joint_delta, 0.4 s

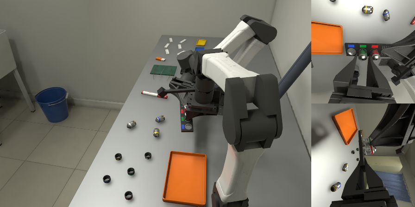R joints 21 -30 164 -22 38 66, 222 -69 132, 25 94 -24, -3 25 97, 7. L joints 69 -3 103 67 86 -110, 205 1 151, 2 -25 -97, 0 -97 25, 31. Camera 153 681 687, 19 -79 -59, -98 -22 -3

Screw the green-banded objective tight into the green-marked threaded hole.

R500500500500500500493 L498526443530496691500
